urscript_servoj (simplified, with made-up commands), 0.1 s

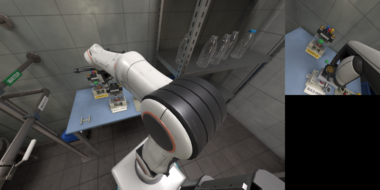R joints 2 -11 112 -31 52 15, 574 -48 1031, 0 0 -100, 92 -38 0, 15, tips 21 41 177, 22 91 178, 9 64 99, -14 59 89, -31 58 80. Torso joints 391. Base. Camera 3 103 1461, 54 -46 -70, -65 -76 0
servoj([0.0411, -0.1865, 1.9593, -0.5447, 0.9059, 0.2657])
rq_move(227)
set_thumb([0.021, 0.041, 0.177])
set_index([0.022, 0.091, 0.178])
set_middle([0.009, 0.064, 0.099])
set_ring([-0.014, 0.059, 0.089])
set_little([-0.031, 0.058, 0.080])
set_torso([0.391])
set_base([0.000, 0.000, 0.0000])

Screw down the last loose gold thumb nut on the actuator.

servoj([0.0409, -0.1843, 1.9591, -0.5454, 0.9051, 0.2672])
rq_move(230)
set_thumb([0.009, 0.043, 0.177])
set_index([0.034, 0.090, 0.178])
set_little([-0.030, 0.058, 0.081])
